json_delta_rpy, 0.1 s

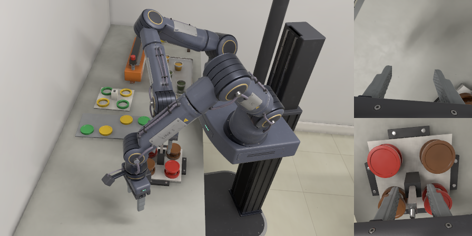R 372 118 87, 0 0 -100, 96 -28 0, 44. L 499 321 97, 0 0 -100, 26 -97 0, 66. Base. Camera 587 934 962, -23 -73 -65, -97 24 8

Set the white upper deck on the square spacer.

{"right": {"position": {"x": 0.8, "y": -6.2, "z": 20.1}, "rotation": {"roll": 0.1, "pitch": -0.1, "yaw": -1.0}}}
